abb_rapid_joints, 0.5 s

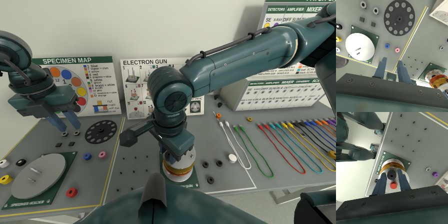R joints 114 19 -99 126 108 -77 -23, 277 -23 152, 0 0 -100, 81 59 0, 31. L joints 100 65 -83 120 -78 102 -115, 374 270 190, 0 0 -100, 16 -99 0, 29. Torso joints 381. Base. Camera 112 -7 465, 73 -6 -68, -9 -100 0
T_ROB_R: MoveAbsJ [113.7,19.3,-98.6,126.4,107.9,-76.7,-22.9], vmax, fine, tool0;
T_ROB_R: g_MoveTo 30.6;
T_ROB_L: MoveAbsJ [99.6,65.3,-82.6,119.8,-78.1,101.9,-114.9], vmax, fine, tool0;
T_ROB_L: g_MoveTo 29.5;
Set_torso [380.7];
Set_base [0.0,0.0,0.0];

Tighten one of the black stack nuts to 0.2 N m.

T_ROB_R: MoveAbsJ [107.5,19.8,-93.2,126.1,105.0,-82.6,-81.9], vmax, fine, tool0;
T_ROB_L: MoveAbsJ [99.7,65.3,-82.6,119.8,-78.0,102.0,-114.9], vmax, fine, tool0;
Set_torso [379.8];
